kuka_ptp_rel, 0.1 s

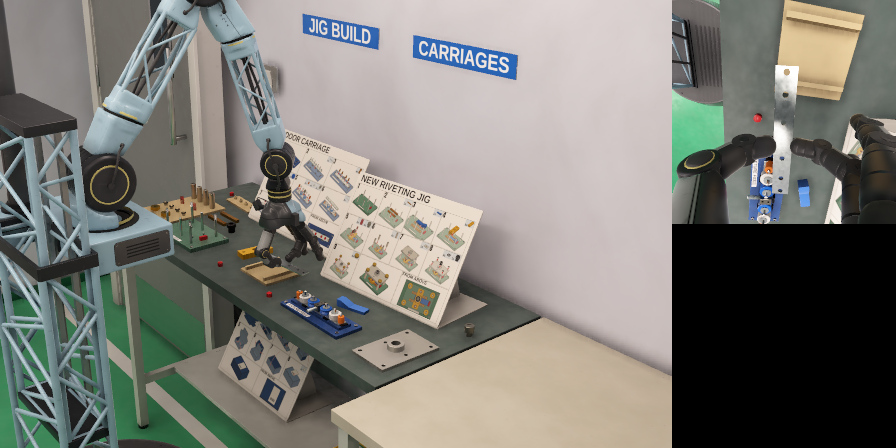R joints 6 28 -13 138 25 15 -45, 477 -132 83, 3 -1 -100, 100 5 3, 16, tips 0 -22 159, 30 95 176, 0 18 160, -30 99 175. Torso joints 529. Base. Camera -753 -1840 1011, 59 72 -36, 77 -64 0

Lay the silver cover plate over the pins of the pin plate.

PTP_REL {A1 3.52, A2 0.53, A3 -0.09, A4 -1.36, A5 -0.88, A6 1.09, A7 -2.06}
GRIP(1.4)
